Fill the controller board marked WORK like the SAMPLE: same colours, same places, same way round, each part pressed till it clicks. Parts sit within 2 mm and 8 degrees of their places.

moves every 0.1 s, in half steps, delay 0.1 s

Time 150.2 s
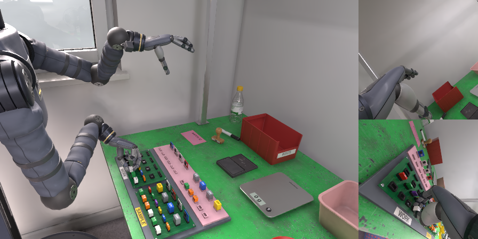C528 R455660452522584451594495534006t512537623i523557625m506559625r490543556l478542551e418632388 L500558479566574513427567485096t515512623i521394624m504394625r487393622l472396602e413589522

R500500500t499499500i500501500m499501500e516498502
R498496501t499498500i499502500m498502500e510498502
R498482501t499498499i499503499m499503499
R502466499t499497499i499503499m499503499
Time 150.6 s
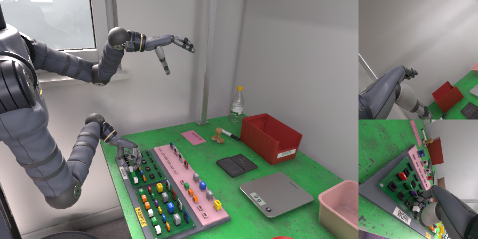C528 R455659453521584450594497534011t513534624i523559626m507561625r490543556l478542551e420631389 L500559480566574513427567485096t515512623i521394624m504394625r487393622l472396602e414589522

R512450493i500503500
R529446486t501498500m500500501r500499502l500500501e511498500
R552462474498498501500t502499501m500500501r500498504
R571482462498496501500i501500500r500497505l501498505
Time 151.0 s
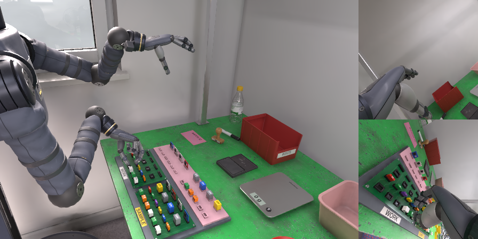C528 R458650451521584450594497534017t512531623i523563625m506563625r490543556l478542552e422631390 L500558480566574513427567485096t515512623i521394624m504394625r487393622l472396602e413588522

R584494457500496500500r500499506l501499503
R591498454500496500500r500500504l501497504
R593498453500496500500t501500500r500501503l501498503
R590500452500496500500r500500502
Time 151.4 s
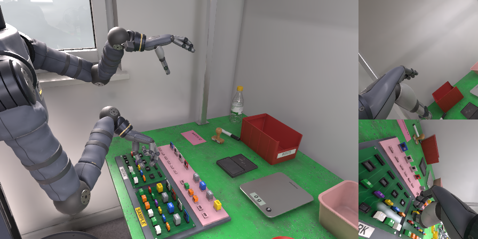C528 R475647442521584450593498537017t514531624i524563625m506563625r490541563l478540556e430630382 L500558480566574513427567485096t515512623i521394624m504394625r487393622l472396602e413588522

R591500454500496500500r500500502e544486456
R591500454500496500500l500501501e545482458
R591500454501496502500r500499501
R588502455501496502500l500501501
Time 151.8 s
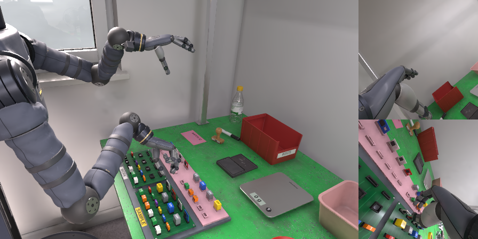C528 R495647432522584450592499539017t515531624i524563625m506563625r490541565l479538558e439627373 L500559480566574513427567485096t515512623i521394624m504394625r487393622l472396602e413588522

R575516461500496500500
R557532470
R534542482
R514546492
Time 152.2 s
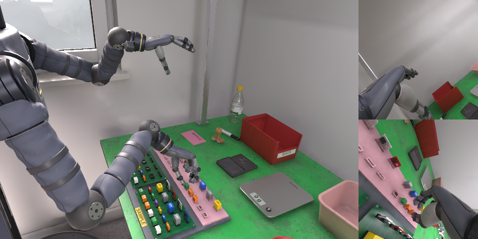C528 R511651424523584451591500541017t515531624i524563625m506563625r490540566l479539559e444624366 L500559480566574513427567485096t515512623i521394624m504394625r487393622l472396602e413588522

R504538498
R500524500
R498512501
R498506501
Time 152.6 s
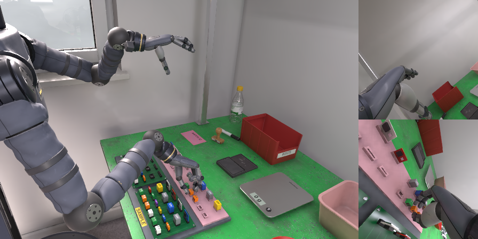C528 R513658423523584451591500542017t515531624i524563625m506563625r490540566l479539559e443625366 L500559480566574513427567485096t515512623i521394624m504394625r487393622l472396602e413588522

hold
R500500500
R500500500
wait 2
Rt500504500i500495500m500495500
hold
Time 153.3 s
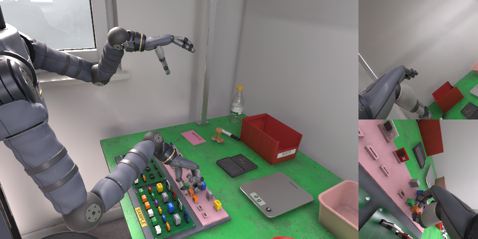C528 R513659423523584451591500542017t515531624i524563626m506563625r490540566l479539559e443625366 L500559480566574513427567485096t515512623i521394624m504394625r487393622l472396602e413588522

Rt500504500i500494500m500495500
Rt500499500i500499500m500499500
R499500498t501505498i499497498m500497498r500500499
Rt501511496i499495497m500495497r500500497l500500497
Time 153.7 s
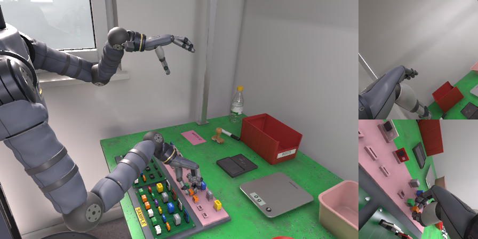C528 R513659423523584451591499542011t515533624i524559626m506559626r490540566l479539559e443625366 L500559480566574513427567485096t515512623i521394624m504394625r487393622l472396602e413588522

Rt501514496i499493498m500494497l501500497
Ri499493498r500500497
Rr500500497l501501498
Rl500500498
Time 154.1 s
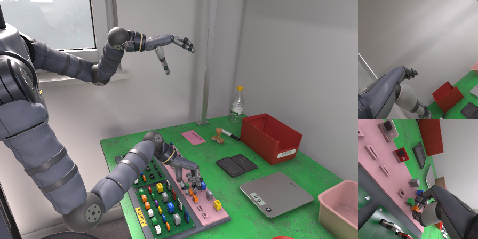C528 R513659423523584451591499542009t515535624i524558625m506558625r490540562l479539556e443625365 L500559480566574513427567485096t515512623i521394624m504394625r487393622l472396602e413588522

R500496500r500500497l500500498
R500488500r500500497l500500498
R498474501
R498458501r500501498l500501498
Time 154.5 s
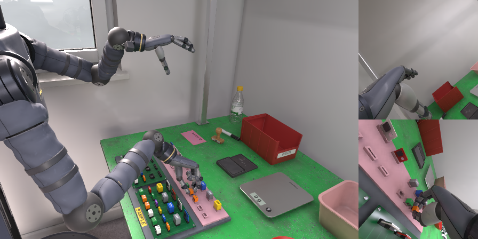C528 R513657423523584451591500542009t515535624i524558625m506558625r490540559l479540554e443625365 L500559480566574513427567485096t515512623i521394624m504394625r487393622l472396602e413588522

R482456509
R456466525e497504514
R432480541r499501499l500501499
R417490551
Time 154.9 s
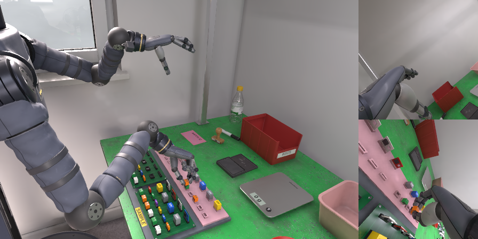C528 R507650427523584451591499542009t515535624i524558625m506558625r490541557l479541552e443625367 L500559480566574513427567485096t515512623i521394624m504394625r487393622l472396602e413589522

R408498555
R404500555r500502499
R406500554
R406500556
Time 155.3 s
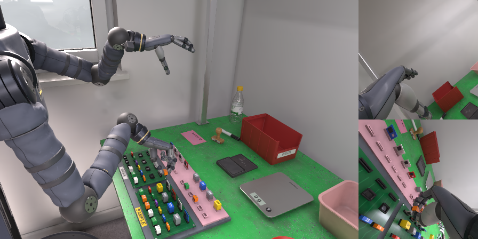C528 R487649438523584451591499542009t515535624i524558625m506558625r490542556l478541551e436628375 L500559480566574513427567485096t515512623i521394624m504394625r487393622l472396602e413589522

R406502556e466508549
R406502556
R409502553501500502500
R415504550503500503500
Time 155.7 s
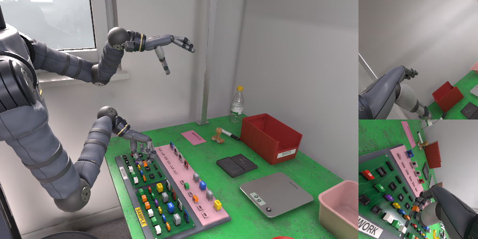C528 R467649450523584451591499542009t515535624i524558625m507558625r490543556l478541551e428630385 L500559480566574513427567485096t515512623i521394624m504394625r487393622l472396602e414589522

R429510542509500505500e480498525
R448520530517500510500e494500502
R469526515522500512500e482506482
R488524503522500511500e471510471
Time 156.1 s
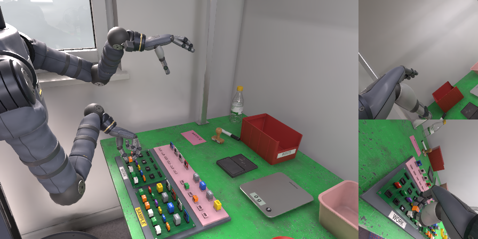C528 R453652459519589459591500542009t515535624i524558625m507558625r490543556l478541551e422631391 L500559480566574513427567485096t515512623i521394624m504394625r487393622l472396602e413588522

R497516499516500508500
R501510497508500503500
R502504499
hold
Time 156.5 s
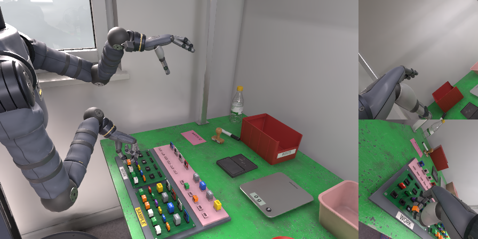C528 R453655459515593467591500542009t515535624i524558625m507558625r490543556l478541551e418632387 L500559480566574513427567485096t515512623i521394624m504394625r487393622l472396602e413589522

hold
hold
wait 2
R500504500503502503500t502515495i498492497m499493497
R501510497504506505500t503522491i498489496m499490495
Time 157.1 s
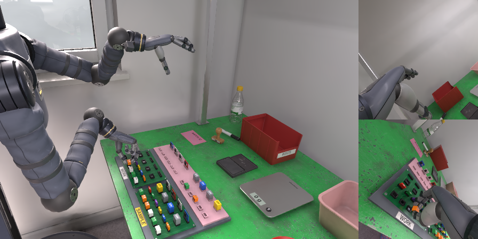C528 R453656459515593468591500542009t515535624i524558625m506558625r490543556l478541551e418632387 L500559480566574513427567485096t515512623i521394624m504394625r487393622l472396602e413589522

R501512497t503523491i498488496m499489495
R498510501498504501500t503523490i498487495
R496508506485504495500m499488495e510496524
R493512509472506490500e530488542
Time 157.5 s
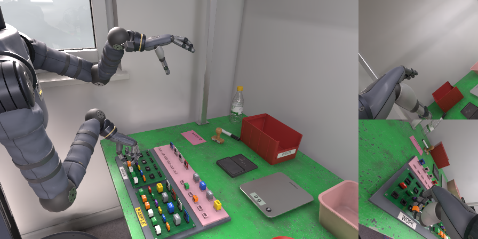C528 R453658459512594467592501538007t515536623i524558625m506558625r490543556l478541551e417632387 L500558479566574513427567485096t515512623i521394624m504394625r487393622l472396602e413588522

R493514509471506488500e540486544
R495514504476504490500e534486536
R496512500485502495500e518492518
hold
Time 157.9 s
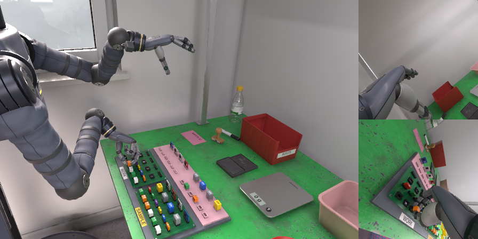C528 R452658460519585450594500535007t513536623i524557625m505559625r490543556l478541551e424629395 L500559480566574513427567485096t515512623i521394624m504394625r487393622l472396602e413589522

hold
R497512497500500500500t506527488i497485494m500485492
R496514495t509540477i495478489m500478487e511500495
R494518496500500500500t509542475i495477489m499477487e515500494
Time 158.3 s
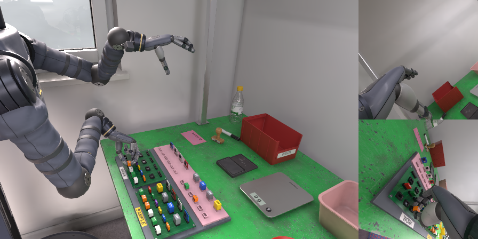C528 R452658460519584450594499534007t513536623i525557625m505559625r490543556l478541551e425629396 L500559480566574513427567485096t515512623i521394624m504394625r487393622l472396602e413588522

R495524493e512500493
R495528493i496476488m499477487e510500492
R492532492e508500492
R494532492
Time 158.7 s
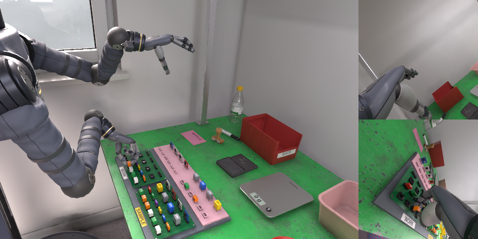C528 R452659460520585451594497534006t512537623i522557625m506559625r490543556l478541551e428628396 L500558479566574513427567485096t515512623i521394624m504394625r487393622l472396602e413588522

hold
R494526492
hold
R497524493t507533483i498482492m499482491
R498514496t502512496i500494498m500494498
R500502500t500499500i500501500m500501500
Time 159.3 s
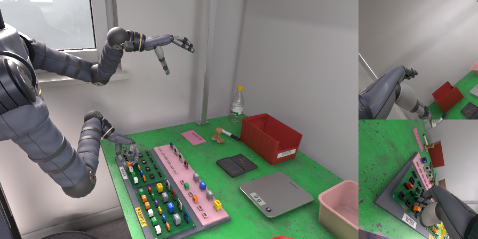C528 R452660460521585451594497534006t512537623i522557625m506559625r490543556l478541551e429628396 L500558479566574513427567485096t515512623i521394624m504394625r487393622l472396602e413589522

R500498500t500498500i500502500m500502500
R500496500t500497500i499503500m500503500e489502500
R500486500e477504501
R502472499m500502500e468506502
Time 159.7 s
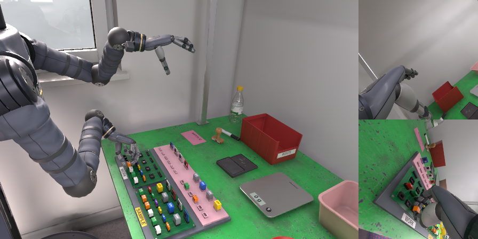C528 R452659460519584450594499534012t512533623i522560625m506561625r490543556l478541551e429628397 L500559480566574513427567485096t515512623i521394624m504394625r487393622l472396602e414589522

R510452494t501499500i501500500r500499502l500499501e466506501
R522440485t502498501i501501500e470506500
R547440468500498500500t502498501i501501500m501500500r500498506l501498505e498504486
R569448452500496500500t502499501i501501500r500499504l501499504e529500471
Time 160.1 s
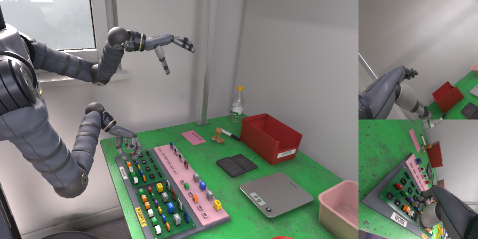C528 R454650459519585450594499534015t513532623i522561625m506563625r490542558l478541552e422629397 L500558480566574513427567485096t515512623i521394624m504394625r487393622l472396602e413588522

R585462443499496498500
R590472441497496499500r500500502l500500502
R591482438498496501500
R590486439500496500500r500500502l500500502
